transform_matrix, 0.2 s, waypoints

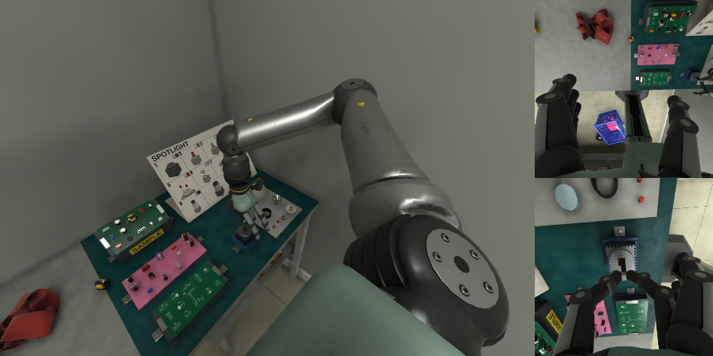R 471 -296 124, -3 -1 -100, -99 -11 4, 3, tips 0 -11 145, 23 80 144, 0 10 146, -23 81 144. L 565 176 502, 0 0 -100, 0 -100 0, 126, tips 0 76 145, 23 -74 147, 0 -74 147, -23 -74 147. Base. Head -44 41. Camera 117 -60 678, 54 -53 -65, -69 -72 0
right matrix: 0.113 -0.993 -0.035 0.471 -0.994 -0.113 -0.005 -0.296 0.001 0.035 -0.999 0.124; gripper: 0.003; thumb: 0.000 -0.011 0.145; index: 0.023 0.080 0.144; middle: 0.000 0.010 0.146; ring: -0.023 0.081 0.144
left matrix: 1.000 -0.001 -0.003 0.565 -0.001 -1.000 0.002 0.176 -0.003 -0.002 -1.000 0.502; gripper: 0.126; thumb: 0.000 0.076 0.145; index: 0.023 -0.074 0.147; middle: 0.000 -0.074 0.147; ring: -0.023 -0.074 0.147
base: 0.000 0.000 0.000
head: -0.768 0.711

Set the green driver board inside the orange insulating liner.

right matrix: 0.113 -0.993 -0.031 0.471 -0.994 -0.113 -0.003 -0.297 -0.001 0.032 -1.000 0.118; gripper: 0.000; thumb: 0.000 -0.002 0.141; index: 0.023 0.077 0.145; middle: 0.000 -0.003 0.140; ring: -0.023 0.078 0.145
left matrix: 1.000 -0.001 -0.002 0.564 -0.001 -1.000 0.001 0.175 -0.002 -0.001 -1.000 0.503
